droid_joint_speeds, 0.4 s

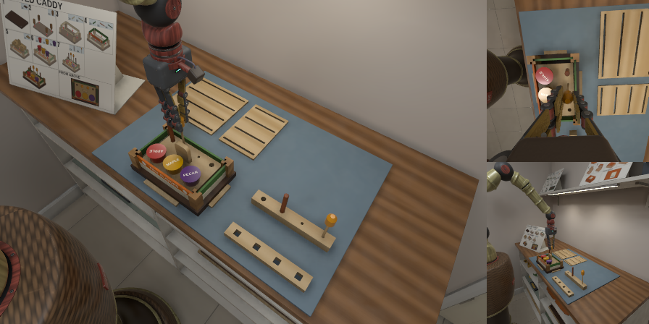R joints -24 6 34 97 -1 43 -89, 495 209 170, -1 -1 -100, 91 41 -1, 20. Torso joints 312. Base. Camera 358 -326 695, 32 52 -79, 87 -49 3

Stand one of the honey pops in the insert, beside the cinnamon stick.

[-0.03, 0.07, 0.02, -0.03, -0.06, -0.01, 0.08, 0.91, 0.000, 0.000, 0.000, 0.000]
